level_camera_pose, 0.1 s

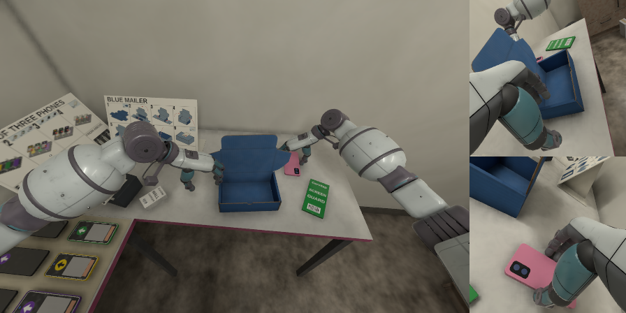R 272 629 562, 0 100 -1, -99 0 14, 68, tips 22 12 153, 30 102 155, 6 99 155. L -105 512 354, 2 100 4, -94 3 -33, 69, tips 21 -13 153, 30 -102 154, 5 -103 154. Base. Head -2 47. Camera 651, 0 73 69, 100 0 0
R568657391500600499401500514068t500500500i500500500m500500500 L474628339502600504406503467069t500500500i500500500m500500500 B500500500 E500500

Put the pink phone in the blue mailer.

R568657390500600499401500514068t500498500i500495500m500501500 Lm500499500
